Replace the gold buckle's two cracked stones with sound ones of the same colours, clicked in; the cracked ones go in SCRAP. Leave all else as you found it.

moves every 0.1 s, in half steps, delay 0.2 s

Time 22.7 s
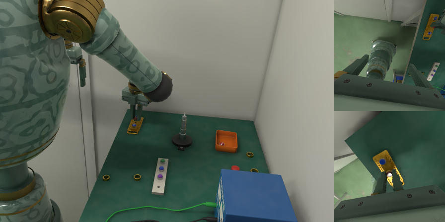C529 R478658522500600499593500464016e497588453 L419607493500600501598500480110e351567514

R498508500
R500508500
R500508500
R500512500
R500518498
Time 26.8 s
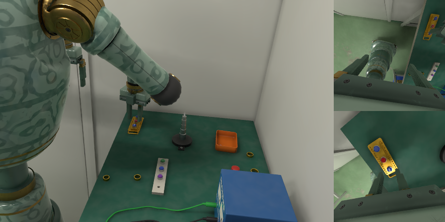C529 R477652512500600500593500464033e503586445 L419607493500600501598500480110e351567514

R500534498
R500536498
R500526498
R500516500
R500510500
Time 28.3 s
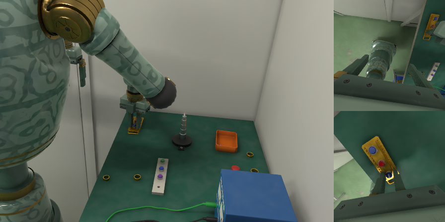C529 R477661512500600500593500464017e500589445 L419607493500600501598500480110e351568514

R500504498496500501500
R500504498487500506500
R498504498483500507500
R498506498480500509500
R498506498485500506500
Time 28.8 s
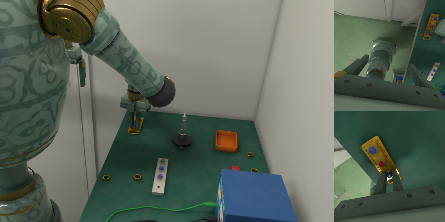C529 R477661512498600494593500464016e499589447 L419606493500600501598500480110e351568514

R500508498493500503500
hold
hold
hold
R500496498
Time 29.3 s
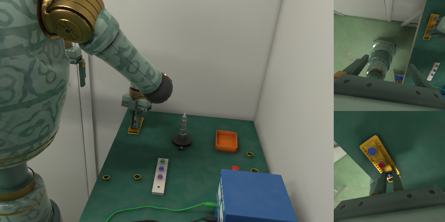C529 R477661512495599487593500463016e497588452 L419606493500600501598500480110e351568514

R500482498
R500464500507500497500
R506452503515500494500
R535456510513502494500
R568464519509504495500
R593468526509506495500
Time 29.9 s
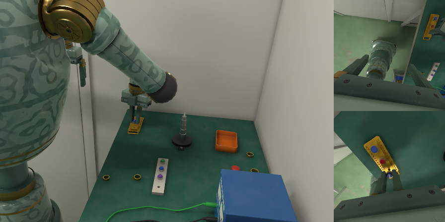C529 R478654513497600491593500463016e501586449 L419607493500600501598500480110e351567515

R604470523509508493500
R609472516511508494500
R610474508511508494500
R611480500512508492500
R613486492512508492500
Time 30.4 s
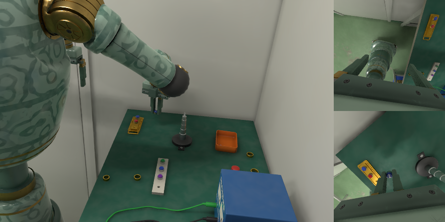C529 R498646518501600499591499459016e509579446 L419607493500600501598500480110e351567514

R613492480512508492500
R610496470513510492500
R604502461513510494500
R601508452511508494500
R597514443511508494500
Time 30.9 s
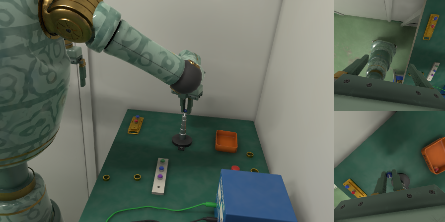C529 R531642515507599511587499451016e516573438 L419607493500600501598500480110e351568514

R592518436512508492500
R584522431509508493500
R577524430509508493500
R561524437509508495500
R545520451507506497500
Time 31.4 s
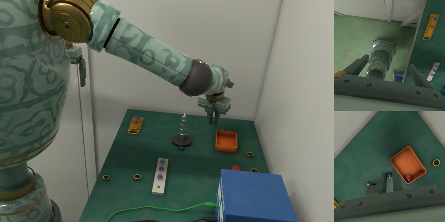C529 R556647499514597520583500444016e521568426 L419606493500600501598500480110e351568514

R528512466
R515506480500502498500
hold
R500500498
hold
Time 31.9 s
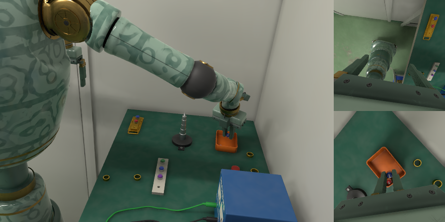C529 R567651488517596524581500441016e522567420 L419607493500600501598500480110e351568514

hold
hold
hold
R498500502
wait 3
R497512504
R499526508
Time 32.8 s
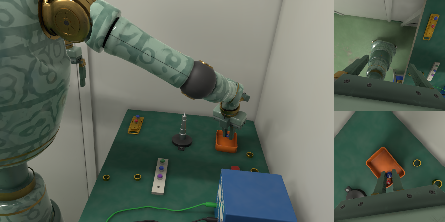C529 R567651488518596524580500441016e521567420 L419607493500600501598500480110e351567514

R499530506
R500528502
R500526500
R498524498
R498518498
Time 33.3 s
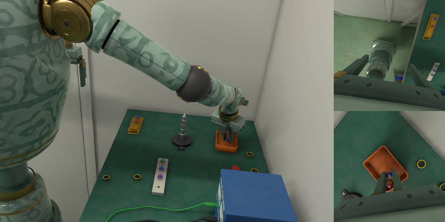C529 R567657489517596524581500441016e519572424 L419607493500600501598500480110e351567514

R500510500
hold
hold
R498500500500500500514
hold
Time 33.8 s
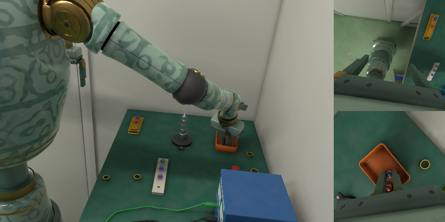C529 R567661489518596524581500441016e517574426 L419606493500600501598500480110e351567514

R500500500
hold
R500496500
R500482500
R500466500
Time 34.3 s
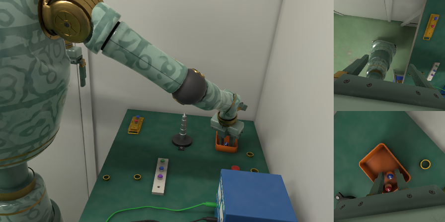C529 R567661489518596524581500441030e517575426 L419607493500600501598500480110e351568514

R500450500
R495446495
R471460481498496502500
R441478462493492505500
R419488450491490507500
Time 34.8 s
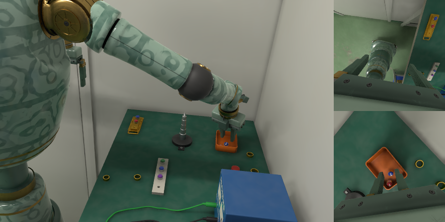C529 R567652489518595524580500441030e521568421 L419607493500600501598500480110e351567514

R410492444489488506500
R405494440488488508500
R405496438488488508500
R405500436488488508500
R407504436488488508500
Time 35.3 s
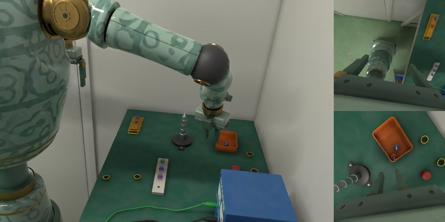C529 R547649476512598517585498448030e526552410 L419607493500600501598500480110e351568514

R407506436488490508500
R409508436488490508500
R410510434488488508500
R413512437489488506500
R429510450491492507500
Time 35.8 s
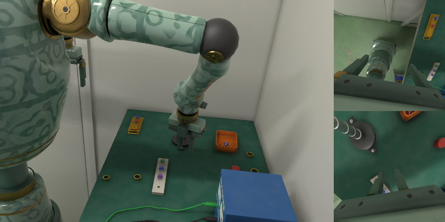C529 R523650459505600508590499457030e529539410 L419607493500600501598500480110e351567514

R449508463493494505500
R469506477
R484504487498498502500
hold
hold
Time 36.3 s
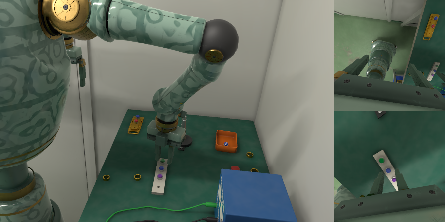C529 R507652447501600501593500463030e528540409 L419607493500600501598500480110e351567514

hold
hold
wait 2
R500516502500500500497
R500530502
R500534500
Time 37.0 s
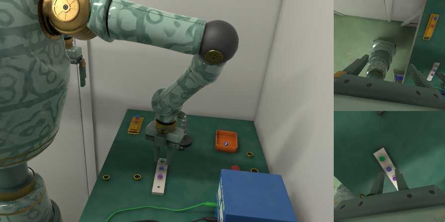C529 R506653447500600500593500464030e528540409 L419607493500600501598500480110e351567514

R500528500
R498520500
R498510500
hold
R500500500
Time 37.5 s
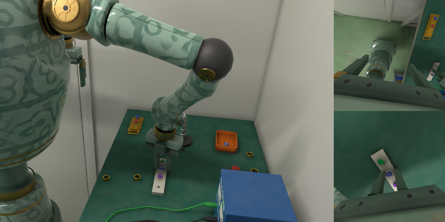C529 R506660447500600500593500464027e526549405 L419607493500600501598500480110e351568514

R500500500500500500473
hold
hold
hold
hold
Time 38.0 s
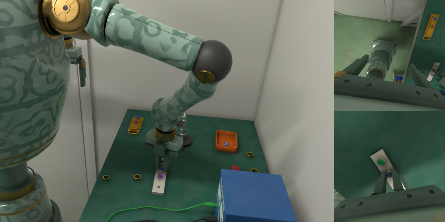C529 R506661447500600500593500464017e526550405 L419607493500600501598500480110e351567514

hold
R500490498
R500478498
R500468500
R495462505
R487468532
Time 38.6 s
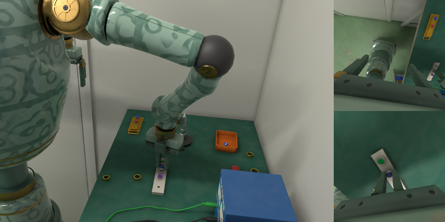C529 R506658447500600500593500464016e527547406 L419607493500600501598500480110e351567514

R478480561
R470486582
R466488594500500498500
R464490597
R462492597
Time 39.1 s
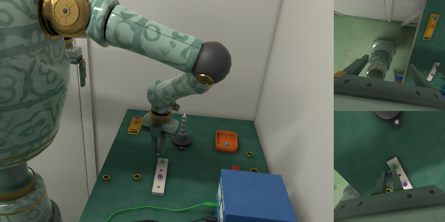C529 R502652458500600500593500464016e526551407 L419607493500600501598500480110e351567514

R460494597
R458498594
R458502594502502500500
R456504592
R454506592
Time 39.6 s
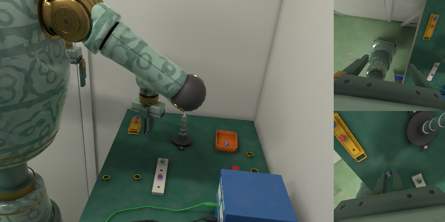C529 R491650484500600500593500464016e516576419 L419607493500600501598500480110e351567514

R455508590500500500500
R462508573
R469508552
R483504530
R492502513
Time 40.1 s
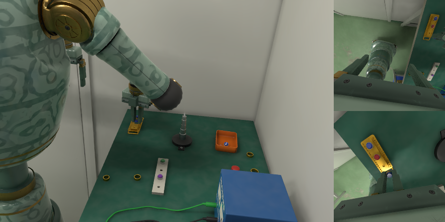C529 R479652509500600500593500464016e504588440 L419607493500600501598500480110e351567514

R497500504
hold
hold
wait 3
R500512502
R500526502
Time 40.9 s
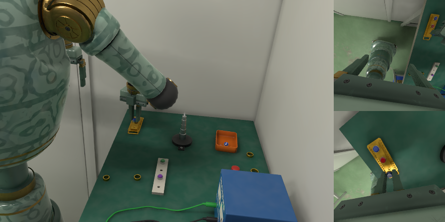C529 R477653512500600500593500464016e501589444 L419607493500600501598500480110e351567514

R500528502
R500522500
R500516498
R500510498
R500506500
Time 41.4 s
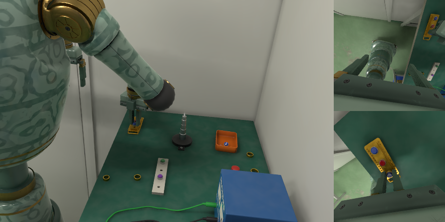C529 R477659513500600500593500464016e499590444 L419607493500600501598500480110e351567514

R500508500
R500510500
R500512500
R500516500
R500520500
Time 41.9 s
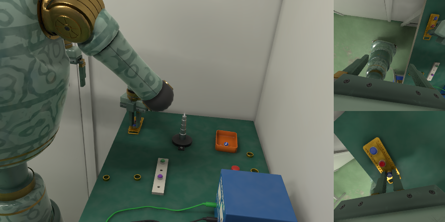C529 R477660513500600500593500464016e498591444 L419606493500600501598500480110e351567514

R500520500
hold
hold
R500510500
R500502500500500500513
hold
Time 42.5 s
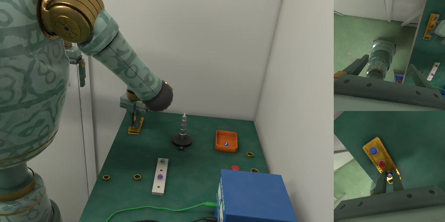C529 R477660513500600500593500464016e498591445 L418606493500600501598500480110e351568514

R500500500
hold
hold
hold
R500496498
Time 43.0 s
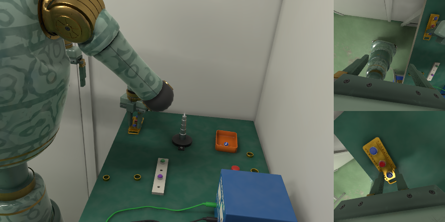C529 R477660513500600500593500464029e498591444 L419607493500600501598500480110e351567515

R500482498
R498466498500500500503
R496452489
R494442477500500500540
R491434466
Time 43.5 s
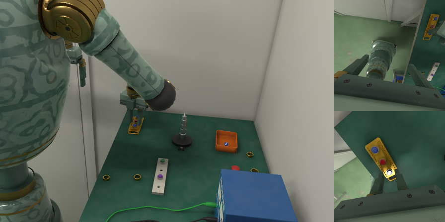C529 R477656512500600500593500464029e499590444 L419606493500600501598500480110e351567515

R490430462e530478479
R488428460
R488430462
R491438468
R492452474
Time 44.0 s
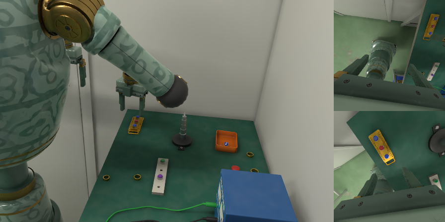C529 R475640504500600501593500464069e507584439 L419606493500600501598500480110e351567514

R495470483
R497484491
R499494496
R498498498
hold
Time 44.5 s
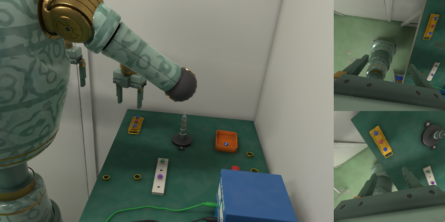C529 R473629498500600500593500463069e513578438 L419607493500600501598500480110e351568514

hold
hold
hold
hold
hold
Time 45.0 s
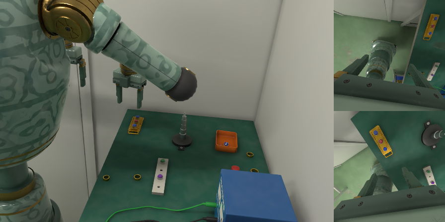C529 R473628498500600500593500463069e513578438 L419607493500600501598500480110e351567514

hold
hold
hold
hold
hold
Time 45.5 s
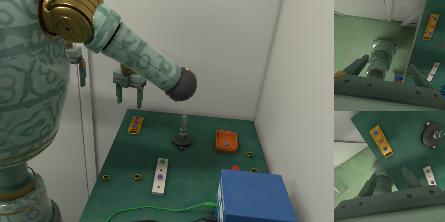C529 R473628498500600500593500463069e513578438 L419607493500600501598500480110e351567514

done
